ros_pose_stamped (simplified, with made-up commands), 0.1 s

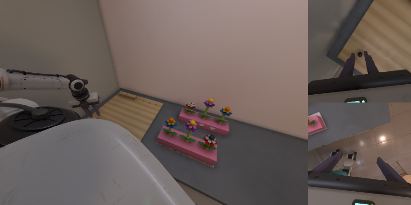R 365 -246 339, 0 0 -100, 0 -100 0, 128. L 132 670 59, 7 19 -98, 93 -36 0, 33. Base. Head 51 40. Camera 123 66 551, 48 60 -64, 78 -63 0
right_pose: {position: {x: 0.3654, y: -0.2461, z: 0.3393}, orientation: {x: -1.000, y: 0.001, z: 0.000, w: 0.000}}
right_gripper: {position: 0.1280}
left_pose: {position: {x: 0.1319, y: 0.6696, z: 0.0593}, orientation: {x: -0.821, y: -0.562, z: -0.084, w: 0.059}}
left_gripper: {position: 0.0330}
base: {forward: 0.0000, left: 0.0000, turn_left: 0.000}
head: {pan: 0.891, tilt: 0.693}

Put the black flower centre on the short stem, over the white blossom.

right_pose: {position: {x: 0.3655, y: -0.2460, z: 0.3393}, orientation: {x: -1.000, y: 0.001, z: 0.000, w: 0.000}}
left_pose: {position: {x: 0.1324, y: 0.6704, z: 0.0437}, orientation: {x: -0.821, y: -0.561, z: -0.088, w: 0.060}}
